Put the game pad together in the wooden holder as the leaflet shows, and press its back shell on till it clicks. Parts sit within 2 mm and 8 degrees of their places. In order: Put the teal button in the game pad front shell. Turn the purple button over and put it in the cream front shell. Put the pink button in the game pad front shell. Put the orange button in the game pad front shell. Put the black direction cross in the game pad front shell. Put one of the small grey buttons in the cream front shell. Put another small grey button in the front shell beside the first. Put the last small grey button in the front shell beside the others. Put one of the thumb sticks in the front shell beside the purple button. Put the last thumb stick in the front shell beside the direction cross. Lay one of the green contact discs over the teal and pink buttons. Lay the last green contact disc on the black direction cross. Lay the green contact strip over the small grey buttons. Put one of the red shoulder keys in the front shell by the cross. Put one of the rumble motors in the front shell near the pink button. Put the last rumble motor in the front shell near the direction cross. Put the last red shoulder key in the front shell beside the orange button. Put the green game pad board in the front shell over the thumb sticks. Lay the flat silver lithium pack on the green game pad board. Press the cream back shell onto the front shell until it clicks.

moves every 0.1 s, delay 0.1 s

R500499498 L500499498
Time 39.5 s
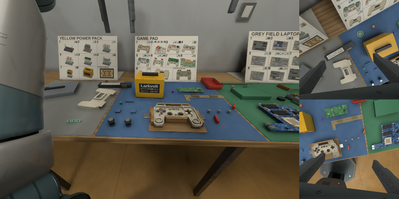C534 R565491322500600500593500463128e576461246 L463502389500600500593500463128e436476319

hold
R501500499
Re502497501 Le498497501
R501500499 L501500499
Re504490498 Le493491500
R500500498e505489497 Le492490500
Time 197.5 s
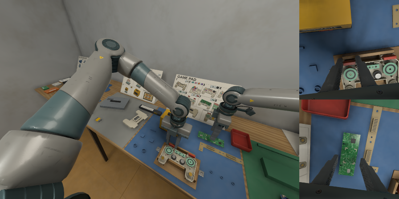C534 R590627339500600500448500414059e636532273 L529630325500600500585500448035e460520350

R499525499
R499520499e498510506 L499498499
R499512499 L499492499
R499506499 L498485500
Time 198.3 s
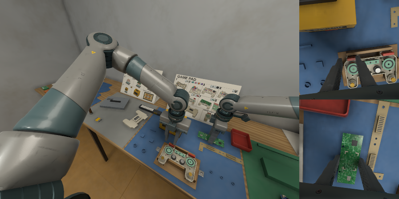C534 R590636339500600500448500414050e635536274 L523620328500600501585500448035e450514348

R499499500 L441487524e432499498
L438494525500499500505e430505497
L437498526e430509494
L437499525500499501505e431511491
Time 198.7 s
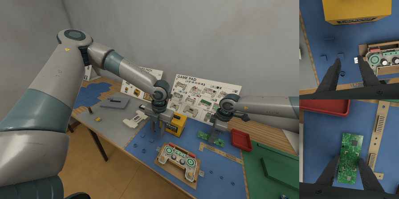C534 R590636339500600500448500414050e636536274 L504617336501600500586499449045e427514347

L438499525e433514488
R500497499 L438499525500500501504e432521486
R500492499 L438499526e432526483
R498484499 L438499526501499501504e432535481
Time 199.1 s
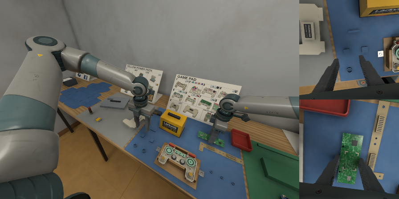C534 R590635339500600500448500414050e636536274 L483617345501600500586499449054e403520342

R492473495 L438500525
R484464490 L437500525500499501504
R469465482 L438499525
R455472475 L438499525e451531471
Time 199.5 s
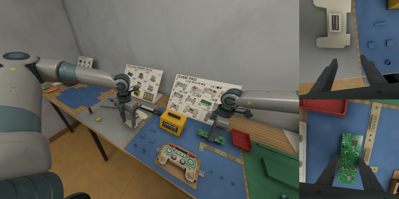C534 R586625337500600500448500415050e635530273 L462617354501600499587499450062e381531333

R445483470 L438499526501499501500
R442492468e479483516 L438499526
R441496468e476485519 L438499526
R440499467e473487521 L438498526501499501500
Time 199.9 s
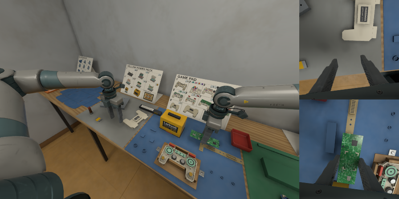C534 R565621326501600500448501414050e629524277 L439617364501600500587499451062e367541322

R440499466e470490523 L439499526
R441500467e467491525 L439499526
R443502468e465493526 L439500526500499501500
R448504471e464495525 L440503525
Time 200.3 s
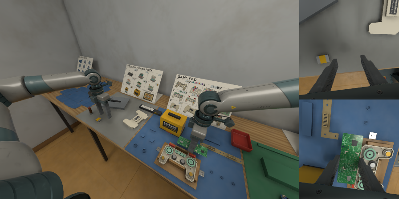C534 R545621315501600500448501414050e618520285 L418617373501600499588499452062e358547313

R459508476 L445510522
R472510483 L454517519
R485509490 L469520513
R494507495 L484518507
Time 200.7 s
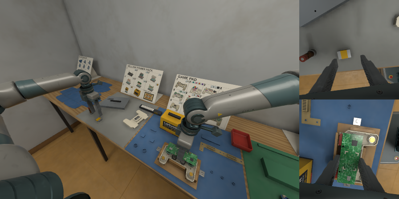C534 R536624310501600500448500415050e610519291 L404622378501600499588499452062e356551309

L494511502
L499505500
hold
hold
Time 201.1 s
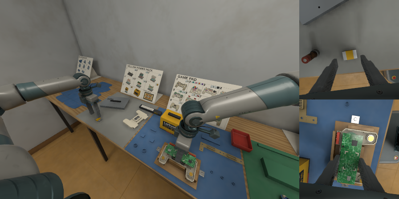C534 R535625310500600500448500414050e609520291 L402625379500600500588500452062e355552309

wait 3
R502499498 L502498498
L502498497
hold
L501498498
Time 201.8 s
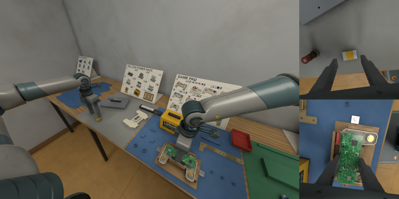C534 R536625310500600500448500414050e610520291 L403625379500600500588500452062e355552309

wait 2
R501500499
R500502500
R500505500
R500506500
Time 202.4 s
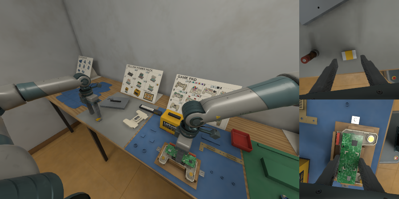C534 R536626310500600500448500414050e610521292 L403625379500600500588500452062e355552309

R500506499
R501505499
R501504499
R501503499
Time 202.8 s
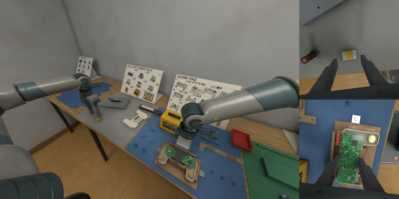C534 R536628310500600500448500414050e609522292 L403625379500600500588500452062e355552309

R500502499
hold
hold
hold
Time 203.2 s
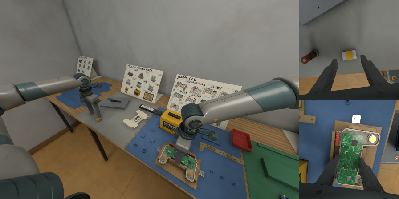C534 R536629310500600500448500414050e609523292 L403625379500600500588500452062e355552309

R500499498500500500505 L501503499500499500500
R501499498500500500504 L502508500
L502517500500498500500
L501523500
R500500499 L501524500
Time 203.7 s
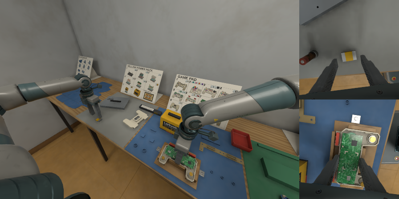C534 R536629310500600500448500414054e609523292 L403629379500600499588500453062e356552310

R500499499 L501520499501499500500
R500493499500499500500 L501512499
R503487501500497500500 L501506498
R512481508501492500500 L500502499
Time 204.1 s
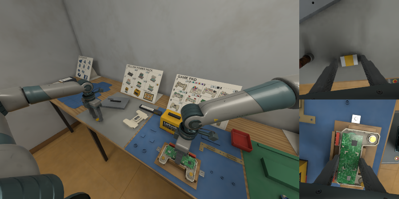C534 R536628310500600500449500414054e610522292 L403636380500600500589500454062e356553310

R523479516501486500500 L500500499500500500481
R536482526500480500500e526500482
R544487532500476500495e530506481
R549492536500475500500e529512483 Le502503501
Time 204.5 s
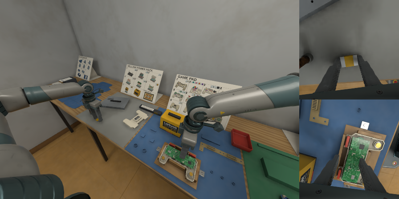C534 R545621318500600500467500406049e618521286 L403636380500600500589500454046e356553310

R550496537500474500500e527515485
R551497538500474500500e523516487
R551498538500474500500e520517489
R551497538501474500500e516516491
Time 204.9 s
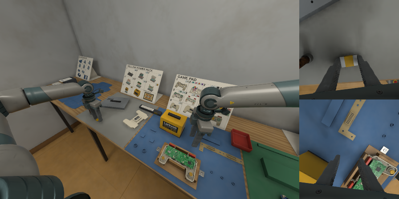C534 R560620329499600499493499400049e626526281 L403636380500600500589500454046e356554310

R550497537501474499500e512515494 L501497499
R547498535501475499500e509515497 L501491499
R542498531501478499500e506513499 L501483498
R533499523501483499500e503510501 L504469497
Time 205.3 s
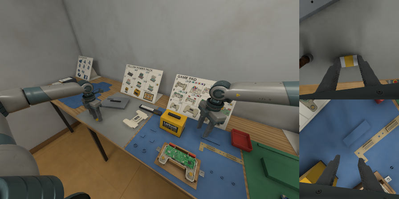C534 R576619342500600500523500403049e630531279 L403635380500600500589500454046e355554310

R522500515501489499500 L509458494
R512500507501494499500 L521452488500501500500
L534454480
R502500500 L547466474
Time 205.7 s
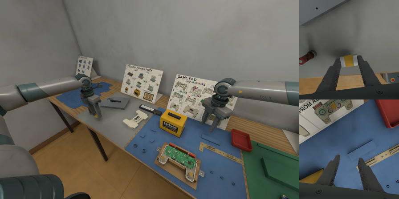C534 R584620347500600500535500406049e631533279 L407622377500600500589500454046e356552310

R501500499500500500500 L554479469
L559490467499501500500e516484520
R500499499 L560496466
L561498466
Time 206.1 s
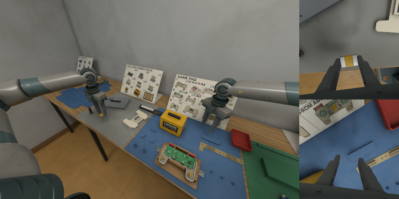C534 R584620347500600500535500406049e631533279 L425615368499600500588501453046e360547315

L562499465500501499500
L562499465
L562499465500501499500e536481533
L562499466e541479535
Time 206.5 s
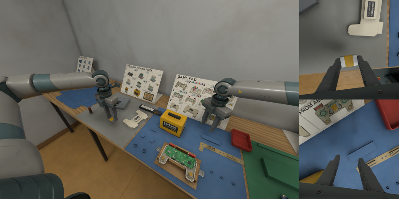C534 R584620347500600500535500406049e631533279 L448615355499600501588501452046e369542325

L562500466499501499500e547478536
L562500466
L562500465499501499500
L562499465
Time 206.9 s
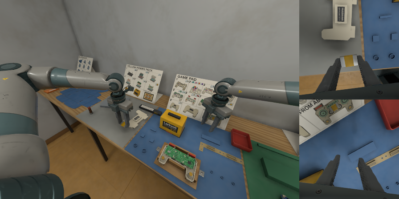C534 R583620347500600500535500406049e631533279 L468615345499600501587501451046e385535337

L562499465e566481532
L562499465500501499500
L562500465
L562500465
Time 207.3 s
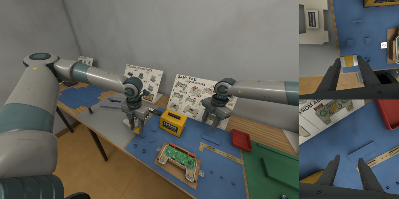C534 R583620347500600500535500406049e630533279 L486615335499600501587501451046e408528347

L562500466499501499500
L562499466e579490512
L561499466499501499500
L561500466
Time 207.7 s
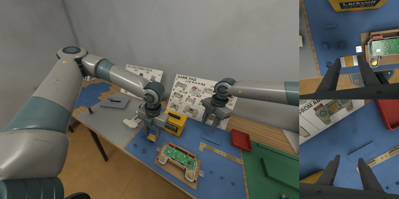C534 R583620347500600500535500406049e630533279 L507615324499600500587501450046e434524352

L560502466500501499500
L556508468
L550515472500501499500e564509496
L536520479500501499500e549512496
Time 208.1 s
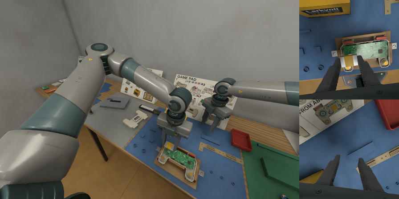C534 R583620347500600500535500406049e630533279 L527617313499600500586501449046e459524352

L522521487
L509516494
L502510498
hold
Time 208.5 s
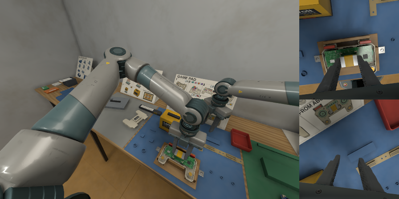C534 R583620347500600500535500406049e630533279 L534623309500600500586501449046e467528351

hold
hold
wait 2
R498499500 L498500500
hold
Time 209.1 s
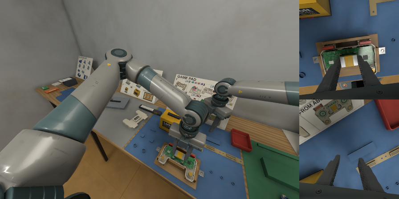C534 R583620347500600500535500406049e630533279 L534624309500600500586500449046e467528351

R497499500
hold
hold
hold
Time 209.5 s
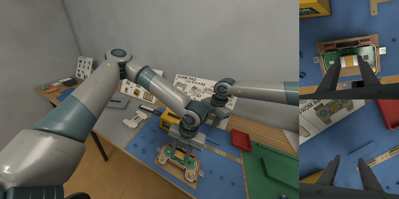C534 R583620348500600500535500406049e630533279 L534624309500600500586500449046e467528351

hold
L498501499500501500500
L498503499
L498506499
L499506499
L499505499
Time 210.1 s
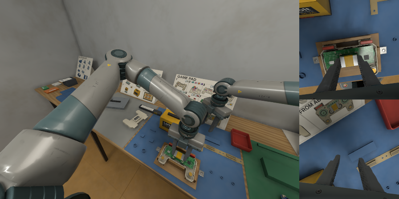C534 R583620348500600500535500406049e630533279 L534626309500600500585500448046e467529352

L499503499
L499502499
hold
hold
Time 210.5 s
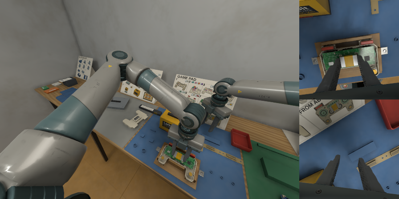C534 R583620348500600500535500406049e630533279 L534627309500600500585500448046e467530352

hold
L499499499500500500504
hold
L499498500500501500500
